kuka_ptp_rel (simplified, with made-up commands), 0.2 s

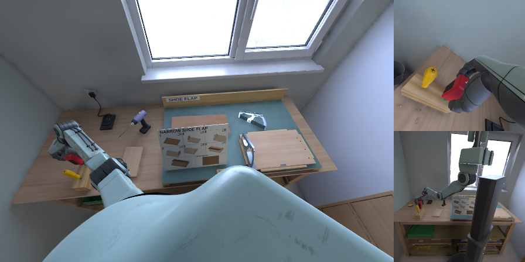R joints 0 47 46 26 -65 -46, 829 98 182, 1 1 -100, 75 66 2, 70, tips 19 11 148, 31 101 150, 8 101 150, -13 48 79. Torso joints 824. Base. Head -52 55. Camera 75 -56 933, 35 -45 -82, -79 -62 0

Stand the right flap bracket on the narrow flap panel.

PTP_REL {A1 -0.04, A2 0.09, A3 3.36, A4 -0.66, A5 -3.11, A6 1.69}
GRIP(70.8)
